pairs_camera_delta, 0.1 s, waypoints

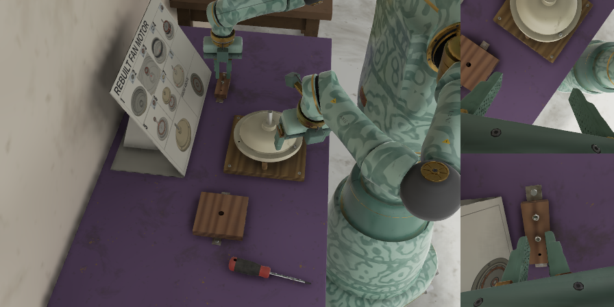R -22 -241 1645, -1 69 73, 100 1 1, 22. L 154 -30 1207, -9 39 92, 97 -19 17, 90. Base. Camera 1090, 0 -68 -73

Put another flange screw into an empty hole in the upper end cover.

R: position x=+0 y=+10 z=+7 rotation rx=+0.1 ry=-0.3 rz=-0.3 | L: position x=+1 y=+0 z=+0 | base forward=+0 left=-1 turn_left=+0.1
